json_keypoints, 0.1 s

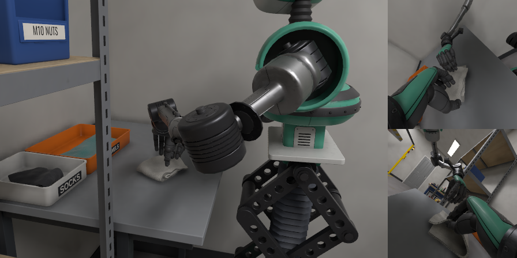R 377 -69 47, 9 74 -67, 7 67 74, 0, tips 15 37 125, 21 51 126, 4 52 126, -12 47 122, -27 49 110. L 368 54 89, 6 -9 -99, -18 98 -10, 41, tips 15 -19 125, 21 -75 125, 4 -75 126, -13 -75 122, -28 -77 109. Base. Camera 106 942 470, 20 -94 -29, -97 -22 5
{"right": {"points": [366.6, -157.8, 126.8, 376.1, -75.8, 39.1, 377.4, -62.5, 54.0], "thumb": [15.0, 37.5, 125.2], "index": [20.8, 50.8, 125.8], "middle": [4.3, 51.7, 126.0], "ring": [-12.2, 46.8, 121.8], "little": [-27.5, 48.7, 109.6]}, "left": {"points": [361.6, 64.9, 208.8, 363.0, 84.1, 86.5, 373.9, 24.5, 92.5], "thumb": [15.2, -18.8, 124.7], "index": [21.2, -74.7, 125.3], "middle": [3.6, -74.7, 125.7], "ring": [-12.7, -75.1, 121.6], "little": [-27.7, -76.7, 109.1]}, "base": [0.0, 0.0, 0.000]}

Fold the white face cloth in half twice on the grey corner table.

{"right": {"points": [371.5, -163.7, 133.5, 381.1, -81.8, 45.8, 382.4, -68.4, 60.7], "thumb": [17.1, 55.5, 118.6], "index": [19.6, 39.6, 121.1], "middle": [4.7, 46.1, 123.6], "ring": [-12.2, 46.7, 121.8], "little": [-27.4, 48.6, 109.6]}, "left": {"points": [361.9, 65.1, 209.0, 363.1, 84.1, 86.7, 373.9, 24.4, 92.8], "thumb": [15.1, -18.1, 124.1], "index": [21.2, -74.6, 125.3], "middle": [4.2, -74.3, 125.0], "little": [-27.2, -77.0, 108.7]}}
